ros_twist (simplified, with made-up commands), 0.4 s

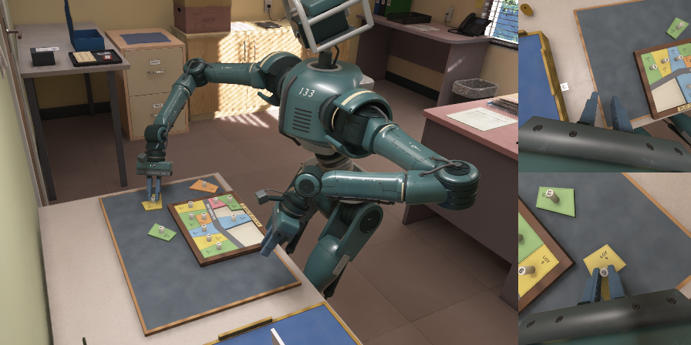R 507 -217 37, 21 36 -91, 87 -50 0, 14. L 360 305 157, 38 -20 -90, -46 -89 0, 24. Base. Camera 787 1065 838, -41 -78 -48, -89 45 4

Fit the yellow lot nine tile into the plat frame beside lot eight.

right_twist: {linear: {x: 0.000, y: 0.000, z: 0.033}, angular: {x: 0.00, y: 0.00, z: 0.00}}
right_gripper: {position: 0.006}
left_twist: {linear: {x: 0.000, y: 0.000, z: 0.000}, angular: {x: 0.00, y: 0.00, z: 0.00}}
left_gripper: {position: 0.024}
cmd_vel: {linear: {x: 0.000, y: 0.000}, angular: {z: 0.000}}
